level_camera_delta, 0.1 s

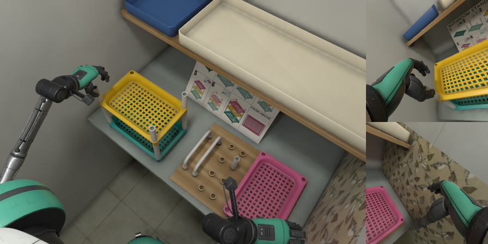R 241 771 118, 34 94 9, 94 -33 -11, 96, tips 15 -12 123, 21 106 124, 4 106 125, -13 107 122, -28 104 102. L -296 786 601, 12 96 25, -38 28 -88, 47, tips 15 -16 124, 24 -79 126, 7 -78 125, -10 -41 63, -22 -40 57. Camera 1094, 0 87 50, 100 0 0

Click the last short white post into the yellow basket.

R505501499500500500500t500500500i500500500m500500500r500500500 L556497486499507502501t500501500i500500500m500499500r500500502l500500501
